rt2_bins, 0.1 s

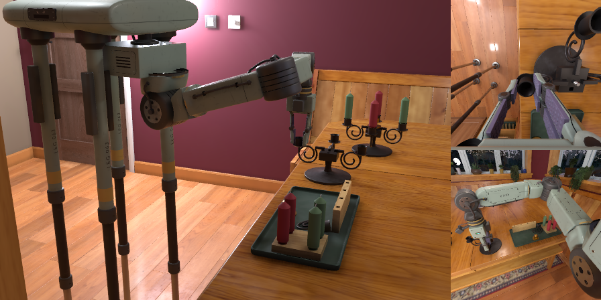R 473 370 896, 0 0 -100, 98 21 0, 28. Base. Camera 1090 -987 1324, -53 79 -30, 83 56 0

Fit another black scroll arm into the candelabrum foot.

0 128 128 128 128 128 128 225 128 128 128
